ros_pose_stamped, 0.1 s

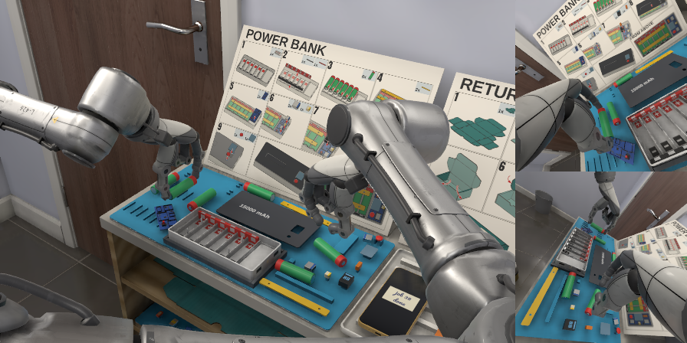R 651 -154 83, 0 0 -100, 21 98 0, 5, tips 17 36 122, 19 66 124, 7 47 80, -11 44 72. L 613 126 70, 2 0 -100, -99 -10 -2, 41, tips 12 -11 134, 17 -87 135, 7 -48 68, -11 -46 60. Base. Camera 65 -489 604, 66 53 -53, 63 -78 0
right_pose: {position: {x: 0.6511, y: -0.1542, z: 0.0826}, orientation: {x: 0.104, y: 0.995, z: -0.001, w: 0.001}}
right_gripper: {position: 0.0045}
right_thumb: {thumb_x: 0.0172, thumb_y: 0.0357, thumb_z: 0.1220}
right_index: {index_x: 0.0187, index_y: 0.0659, index_z: 0.1241}
right_middle: {middle_x: 0.0068, middle_y: 0.0469, middle_z: 0.0804}
right_ring: {ring_x: -0.0107, ring_y: 0.0435, ring_z: 0.0718}
left_pose: {position: {x: 0.6134, y: 0.1265, z: 0.0701}, orientation: {x: -0.743, y: 0.670, z: -0.008, w: 0.007}}
left_gripper: {position: 0.0408}
left_thumb: {thumb_x: 0.0121, thumb_y: -0.0108, thumb_z: 0.1337}
left_index: {index_x: 0.0167, index_y: -0.0872, index_z: 0.1354}
left_middle: {middle_x: 0.0065, middle_y: -0.0484, middle_z: 0.0679}
left_ring: {ring_x: -0.0110, ring_y: -0.0464, ring_z: 0.0600}
base: {forward: 0.0000, left: 0.0000, turn_left: 0.000}

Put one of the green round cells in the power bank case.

right_pose: {position: {x: 0.6511, y: -0.1543, z: 0.0826}, orientation: {x: 0.104, y: 0.995, z: -0.001, w: 0.001}}
right_gripper: {position: 0.0044}
right_thumb: {thumb_x: 0.0170, thumb_y: 0.0358, thumb_z: 0.1216}
right_index: {index_x: 0.0185, index_y: 0.0653, index_z: 0.1240}
right_middle: {middle_x: 0.0066, middle_y: 0.0473, middle_z: 0.0802}
right_ring: {ring_x: -0.0103, ring_y: 0.0429, ring_z: 0.0715}
left_pose: {position: {x: 0.5904, y: 0.0927, z: 0.0697}, orientation: {x: -0.742, y: 0.670, z: -0.005, w: 0.006}}
left_gripper: {position: 0.0255}
left_thumb: {thumb_x: 0.0120, thumb_y: -0.0205, thumb_z: 0.1335}
left_index: {index_x: 0.0170, index_y: -0.0776, index_z: 0.1353}
left_middle: {middle_x: 0.0065, middle_y: -0.0479, middle_z: 0.0683}
left_ring: {ring_x: -0.0110, ring_y: -0.0456, ring_z: 0.0606}
base: {forward: 0.0000, left: 0.0000, turn_left: 0.001}
